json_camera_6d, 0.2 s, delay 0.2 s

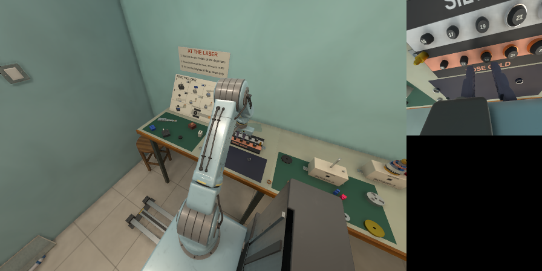R 226 5 871, -1 74 68, 87 34 -36, 28. Base. Camera 648, 0 -73 -68
{"arm": {"position": [0.226, 0.005, 0.871], "rotation": [0.494, -0.586, 0.642, 0.870, 0.338, -0.360], "gripper": 0.028}, "base": [0.000, 0.000, 0.000]}

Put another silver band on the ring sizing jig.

{"arm": {"position": [0.137, -0.001, 0.863], "rotation": [0.493, -0.585, 0.643, 0.870, 0.337, -0.361], "gripper": 0.028}, "base": [0.000, 0.000, 0.000]}
